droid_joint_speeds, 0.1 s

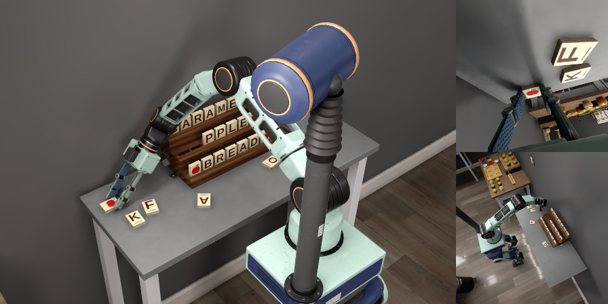R joints -1 57 13 84 46 45 62, 589 283 25, -1 67 -74, -100 -1 1, 39. Torso joints 383. Base. Camera -667 789 1245, 63 -47 -62, -59 -80 0

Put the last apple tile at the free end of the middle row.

[-0.01, -0.13, -0.01, 0.05, -0.01, 0.05, 0.07, 0.78, 0.001, 0.000, 0.000, 0.00]
